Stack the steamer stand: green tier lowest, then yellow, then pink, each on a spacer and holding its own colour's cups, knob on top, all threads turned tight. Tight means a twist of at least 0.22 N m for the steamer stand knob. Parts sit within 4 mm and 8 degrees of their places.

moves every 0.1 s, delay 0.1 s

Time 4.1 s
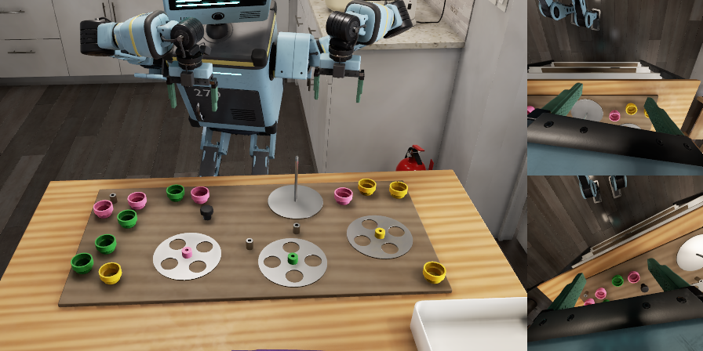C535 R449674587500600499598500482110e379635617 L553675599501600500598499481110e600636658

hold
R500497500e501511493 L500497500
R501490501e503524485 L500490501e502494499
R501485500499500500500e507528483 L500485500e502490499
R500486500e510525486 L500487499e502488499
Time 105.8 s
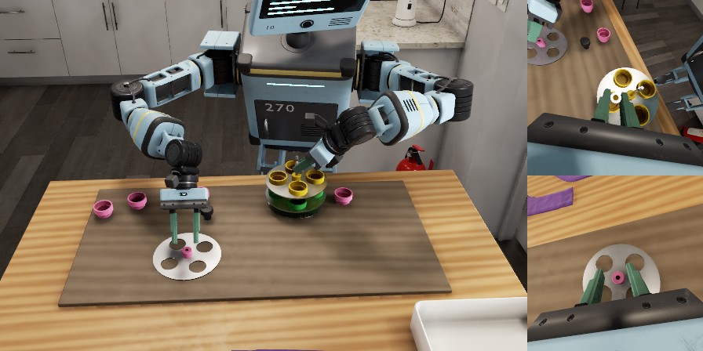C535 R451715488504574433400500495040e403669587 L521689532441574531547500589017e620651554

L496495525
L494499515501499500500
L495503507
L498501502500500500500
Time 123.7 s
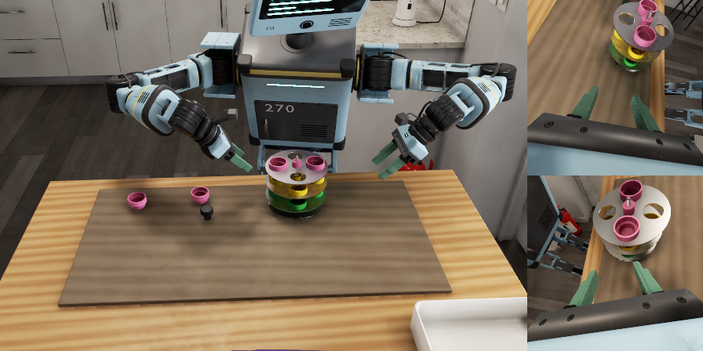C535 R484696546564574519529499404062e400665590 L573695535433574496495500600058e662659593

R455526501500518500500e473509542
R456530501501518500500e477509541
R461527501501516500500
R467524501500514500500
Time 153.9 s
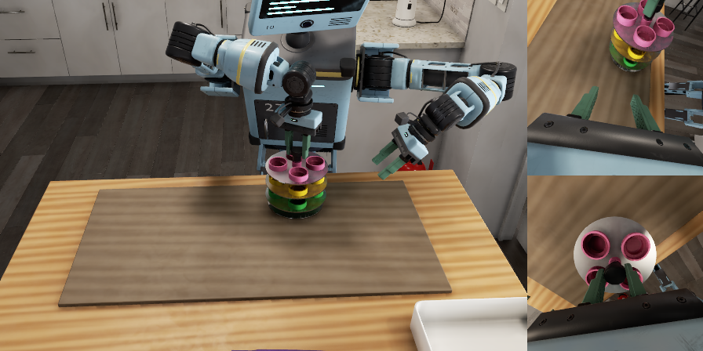C535 R521688544502600500416502555034e450624575 L573695535433574496495500600058e662659593

R499501499500556502500
R499500499501556502500
R499500499501548502500e513485510
R499500499501526502500
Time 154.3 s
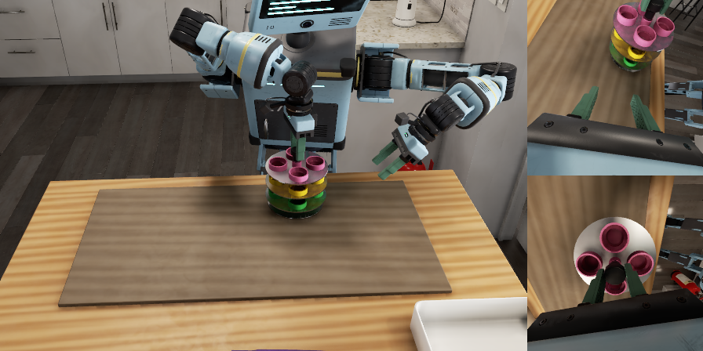C535 R521688544501600499483501599034e454617579 L573695535433574496495500600058e662659593

R499500499501508501500
hold
hold
R499500499501499501510
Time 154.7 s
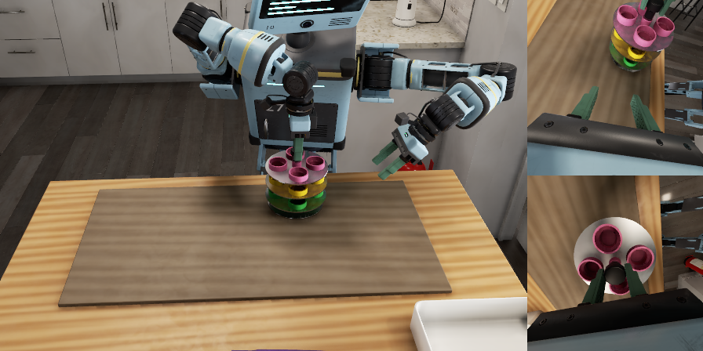C535 R521688544501600499498501600034e456614581 L573695535433574496495500600058e662659593

hold
hold
R500501501
R500500501500491500500
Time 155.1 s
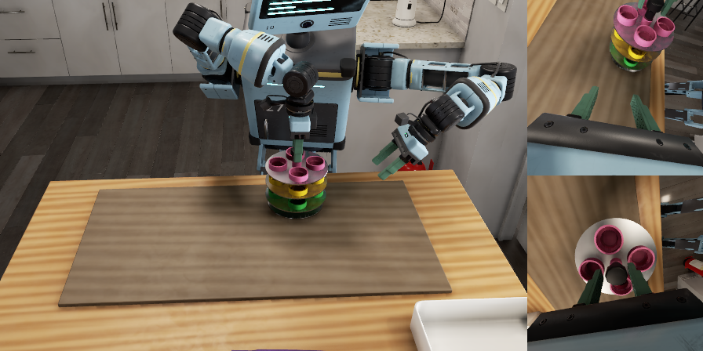C535 R521688544500600500497500600044e456615581 L573695535433574496495500600058e662659593

R500500501500469499500e491513491
R500500500501450499500e486524484
R499501499501443500500
R500500499500443500500
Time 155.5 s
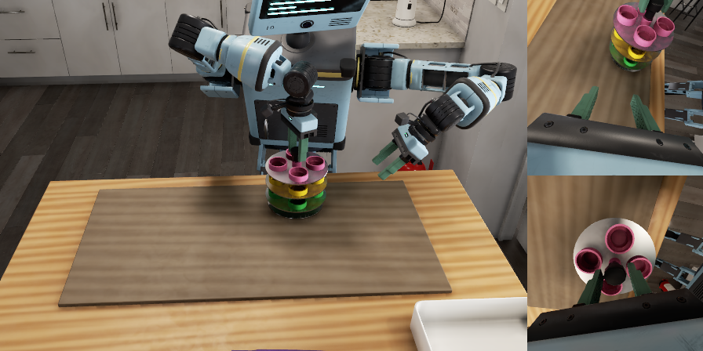C535 R521688544500600500448500585044e453620577 L573695535433574496495500600058e662659593

R501500501500443499500
R501500501501442499500
R500500500501442500500
R500500499500443499500
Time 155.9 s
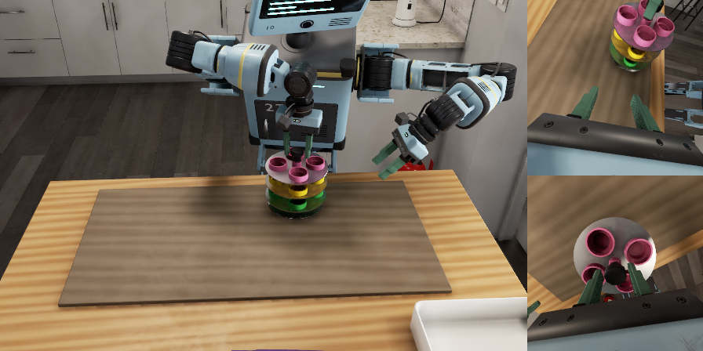C535 R521688544500600500401500516044e450628573 L573695535433574496495500600058e662659593

R500500500500443499500e496512495
R500500500500443500500
R500500500501445500500
R500501500501446499500e499506497
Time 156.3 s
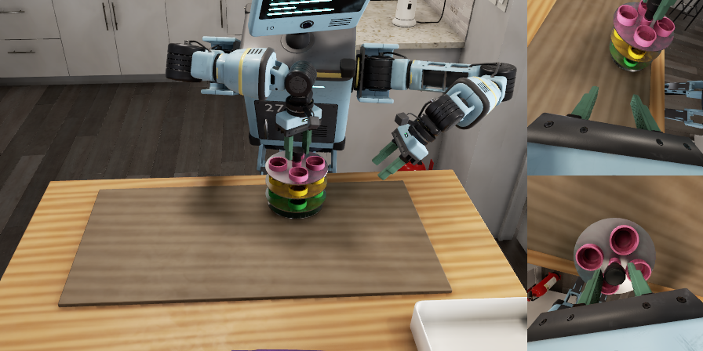C535 R521688544500600499423499436044e448634570 L573695535433574496495500600058e662659593

R500501500501445499500
R500500501500444499500
R500501500500443500500
R500500500500442500500e500509497
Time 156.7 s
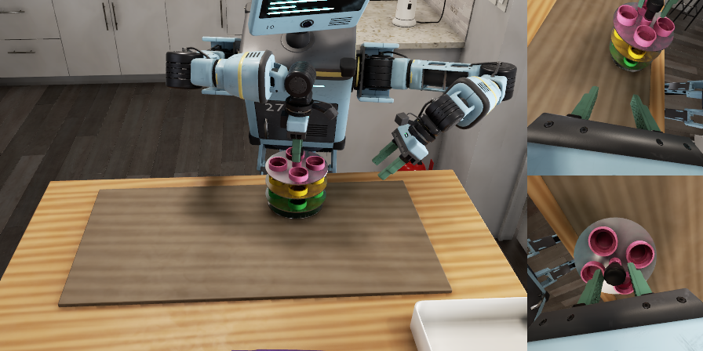C535 R521688544500600500495500400044e448638568 L573695535433574496495500600058e662659593

R501500500501442500500
R500499500501443500500
R500500500501443499500
R500500500501442499500
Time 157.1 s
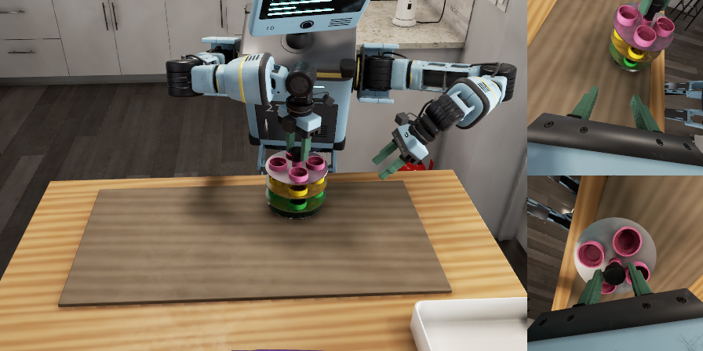C535 R521688544500600500572500431044e448643567 L573695535433574496495500600058e662659593

R500500500500442500500e501506498
R500500500500442500500
R500500500501442500500
R500501500501443499500
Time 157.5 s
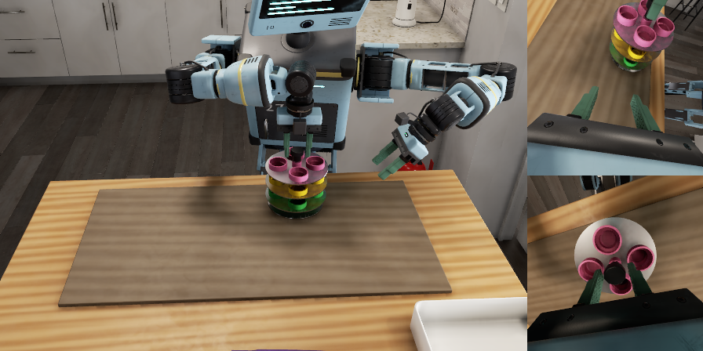C535 R521688544500600499599500511044e448647566 L573695535433574496495500600058e662659593

R500500500501443499500
R500500500500448500500
R501500500500468500500
R500500500
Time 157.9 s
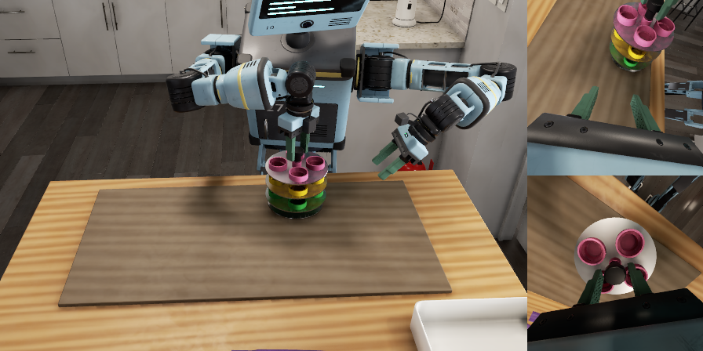C535 R521688544500600500563500578044e449651564 L573695535433574496495500600058e662659593

hold
hold
R500500500500500500460
R500500500500500500460
R500500500500500500463
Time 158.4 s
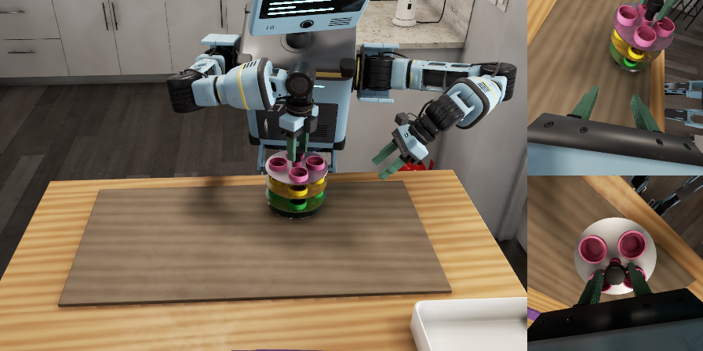C535 R521688544500600500560500580037e449652564 L573695535433574496495500600058e662659593

hold
R500500500500506500500e499497500
R500500500500526500500
R500500500500547500500
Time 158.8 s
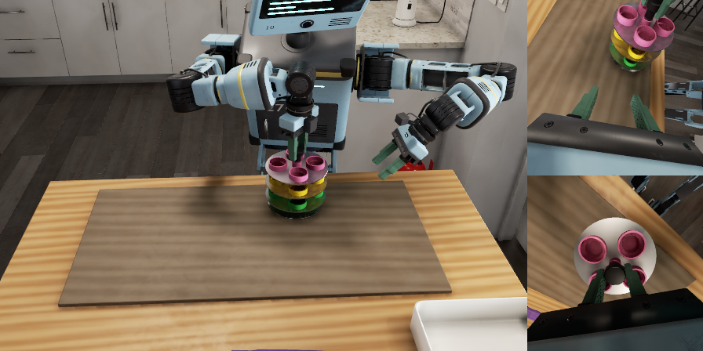C535 R521688544500600500563500578034e449651564 L573695535433574496495500600058e662659593

R500500500499556501500e498490503
R500500500499558501500
R500500500499558501500
R500500500499557501500
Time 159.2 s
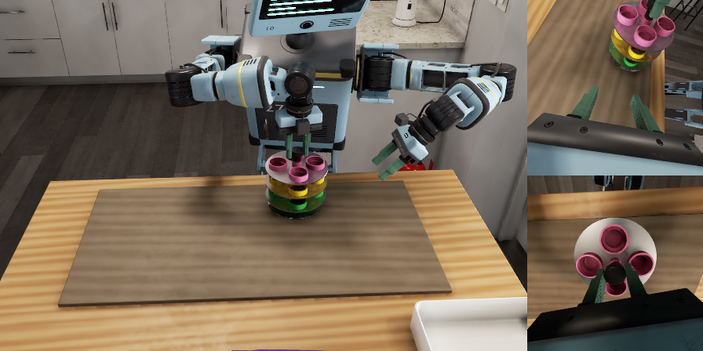C535 R521688544501600500599499512034e448648565 L573695535433574497495500600058e662659593

R500500500499557502500e501488503
R500500500500558502500
R500500500500558502500
R500500500500558501500e501488504
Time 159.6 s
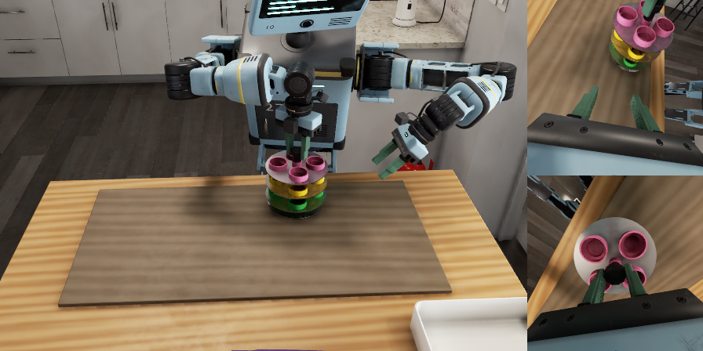C535 R521688544501600499574499433034e447644567 L573695535433574496495500600058e662658593

R501500500500558501500
R501500500500558501500
R501500499500557501500
R501500499500557501500e503486505
